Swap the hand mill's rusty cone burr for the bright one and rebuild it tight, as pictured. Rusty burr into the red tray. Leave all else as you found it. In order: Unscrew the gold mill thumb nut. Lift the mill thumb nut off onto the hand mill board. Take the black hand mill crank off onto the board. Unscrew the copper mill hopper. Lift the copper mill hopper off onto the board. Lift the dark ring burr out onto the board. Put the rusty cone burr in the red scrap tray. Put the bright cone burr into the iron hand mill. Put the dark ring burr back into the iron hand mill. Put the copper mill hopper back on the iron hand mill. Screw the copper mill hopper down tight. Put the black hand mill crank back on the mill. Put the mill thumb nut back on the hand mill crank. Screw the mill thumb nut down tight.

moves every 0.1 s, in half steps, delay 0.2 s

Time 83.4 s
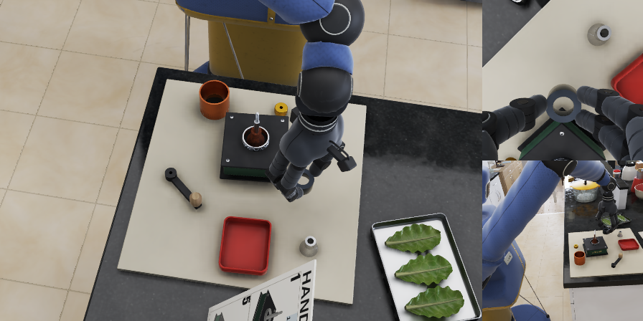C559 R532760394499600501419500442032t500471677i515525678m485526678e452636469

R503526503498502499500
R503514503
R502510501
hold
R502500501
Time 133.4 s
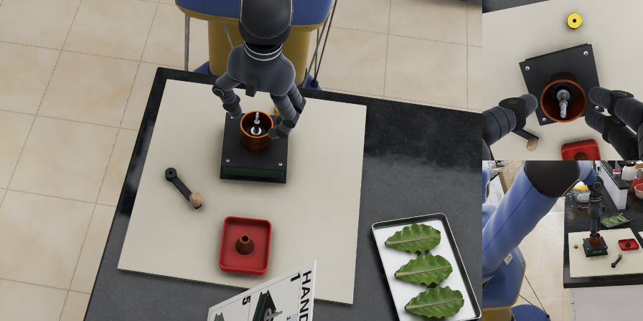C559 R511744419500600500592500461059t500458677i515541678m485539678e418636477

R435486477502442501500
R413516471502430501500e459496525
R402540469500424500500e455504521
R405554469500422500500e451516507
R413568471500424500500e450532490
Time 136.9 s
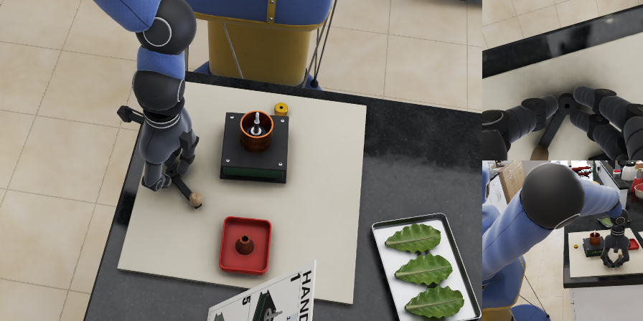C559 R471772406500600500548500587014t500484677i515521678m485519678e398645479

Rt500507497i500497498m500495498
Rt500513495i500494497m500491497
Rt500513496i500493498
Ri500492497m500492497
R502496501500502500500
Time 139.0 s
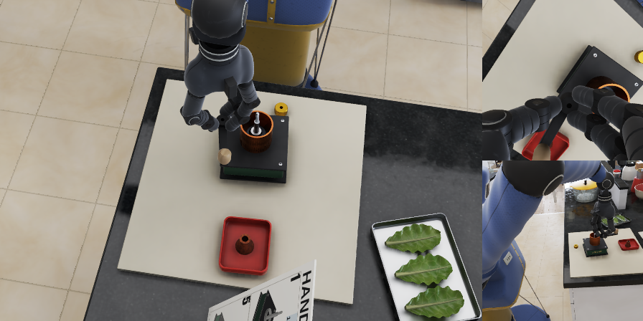C559 R497739414500600499592501539008t500488676i515520678m485516678e412632485

R541504514501534498500e514512478
R520506507501520498500
R507502504
hold
hold
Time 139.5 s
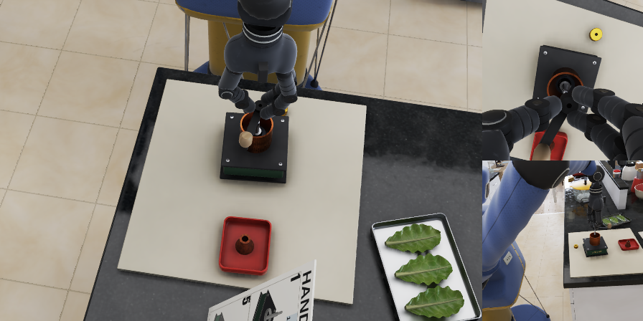C559 R510736418500600500600500504008t500488676i515520678m485516678e419632480

hold
R500500500
R497502500
R497506500
R499508502
R502508501
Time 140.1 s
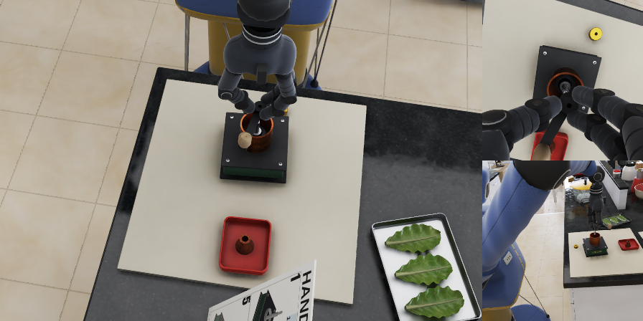C559 R510737418500600500600500504008t500488676i515520678m485516678e418633480

R503508503
R503508503
R503508503i500487495
R504508501
R504510501
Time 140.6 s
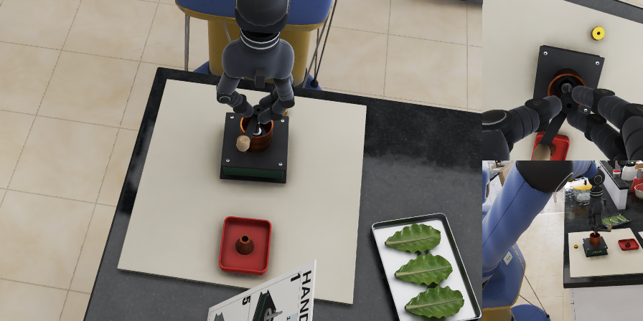C559 R510740418500600500600500504008t500488676i515520678m485516678e418634479

R503510503
R503508503
R502508501
R502508501
R503508503
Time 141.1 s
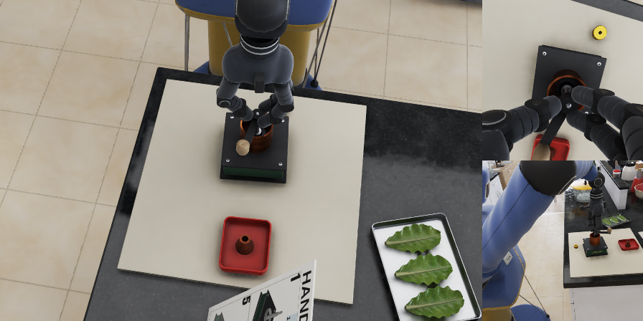C559 R510743418500600500600500504008t500487676i515519677m485516677e417636477

R503508503
hold
hold
R502498501
hold
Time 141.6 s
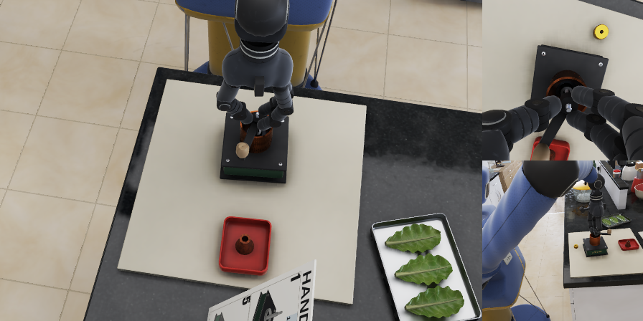C559 R510745418500600500600500504007t500487676i515519677m485516677e417637476

hold
R503498503
Rt500511495i500490496m500492497
R503500503t500505498i500496499m500497499
R503502503t500499500i500501500m500501500
R503500503500498500500t500498500i500502500m500502500
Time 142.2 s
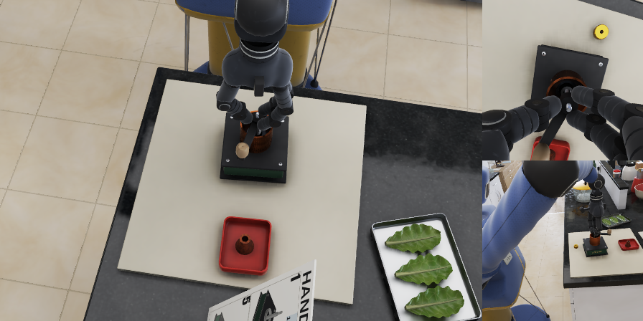C559 R510745418500600500600500504008t500487676i515519677m485516677e417637476

R503498503t500497500i500503500m500503500
R503474503t500497500i500504500m500504500
R503444503t500486500i500511500m500512500
R506436508499484502500i500509500m500512500
R511450512500460500500i500505501m500507501e515468532
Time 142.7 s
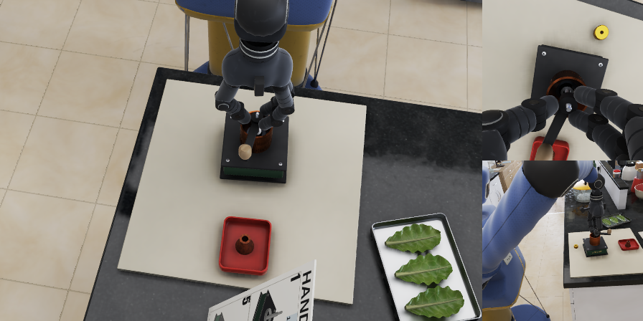C559 R510743418500600500600500505015t500483676i515523677m485519678e417636477

R517470520500436500500i500498501e518468531
R523482531500418500500e517472529
R528500544500410500500m500499500e514478523
R533516553502410501500i500499500
R535530554502408501500
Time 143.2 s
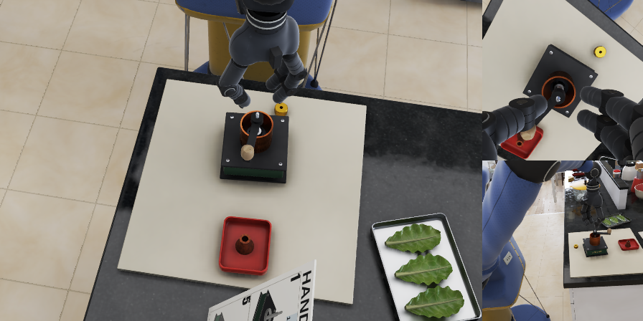C559 R513732423500600500589500546035t500470676i515529678m485529678e420628485

R534538552500408500500e511494502
R531548546501408498500e511496499
R527552542501410498500e514500493
R524558537503410500500e515506489
R522562530501408498500e518508486
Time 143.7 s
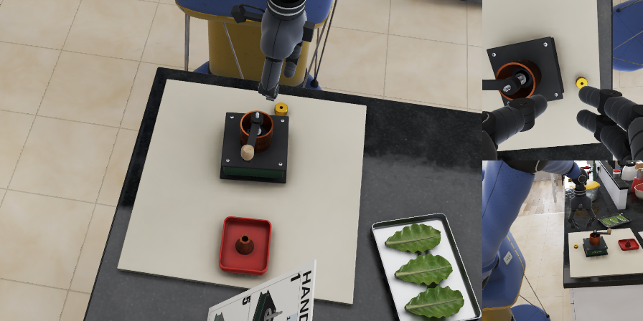C559 R521741436499600499524501597035t500470676i515528678m485528678e425624488

R517560523501408498500e516506485
R511554518501408498500e516504485
R508550512500410500500e518504489
R506542508500410500500e517502493
R502532504501420498500e514500496
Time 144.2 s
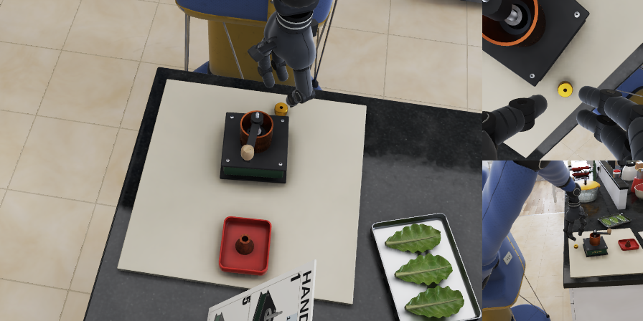C559 R525757443499600500444500583035t500470676i515528678m485528678e431625486

R502522501501436498500
R502512501500462500500
hold
hold
R503508503t500502500i500497500m500497500
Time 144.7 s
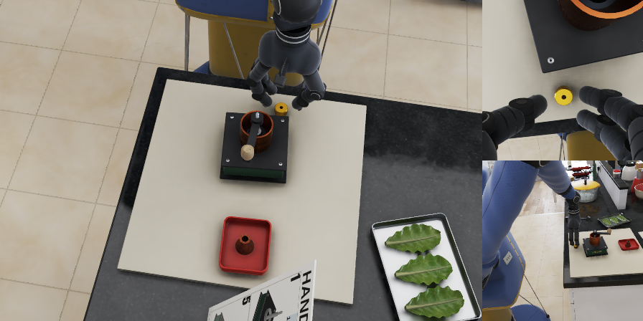C559 R525765443500600500406500533035t500470676i515528678m485528678e435624485

R505520504t500504500i500495500m500495500
R503528503t500504500i500495500m500495500
R503526503t500504500i500495500m500495500
R502520501t500504500i500495500m500495500
R502512501t500504500i500495500m500495500
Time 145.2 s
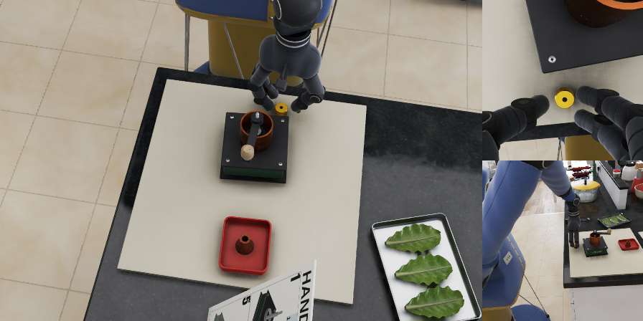C559 R526769444500600500405500533028t500474676i515524678m485524678e436626482

R502506501t500504500i500495500m500495500
Rt500504500i500495500m500494500
Rt500504501i500494500m500494500
Rt500499500i500499499m500499499
Rt500504498i500496498m500497498
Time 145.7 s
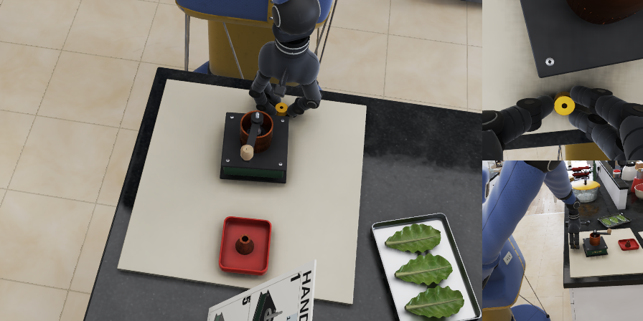C559 R526773444500600500406500533016t500479676i515518678m485518678e437628480

Rt500508496i500493497m500494497
R504496501500498500500t500512495i500491497m500492497
R503486503i500492497
R502472501500496500500m500492497
R500442500500478500500e493472539
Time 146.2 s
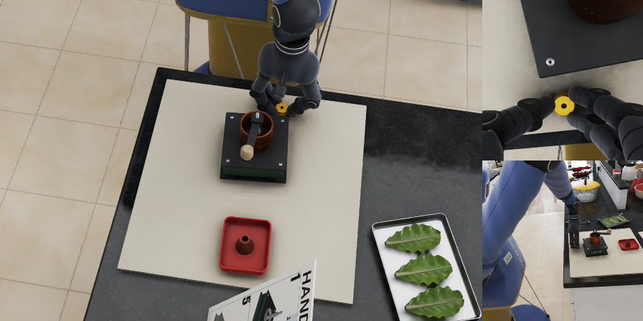C559 R526772444500600500405500532013t500480676i515516678m485516678e437628480

R500412494500452500500i500492497e493456563
R493396486500432500500e495452573
R487398478502422501500e500456572
R481406464502420501500e506460566
R476416452502418501500e512466559
